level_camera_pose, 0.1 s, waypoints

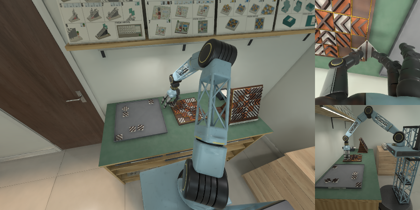R 147 822 801, 0 100 0, -93 0 -36, 21, tips 0 -23 176, 30 96 176, 0 21 178, -30 96 176. Base. Head -14 47. Camera 921, 0 73 68, 100 0 0
R537705450500600500407500464021t500500500i500500500m500500500r500500500 B500500500 E500500

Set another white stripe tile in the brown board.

R543705456500600500416500446006t500508497m500488495 E503501
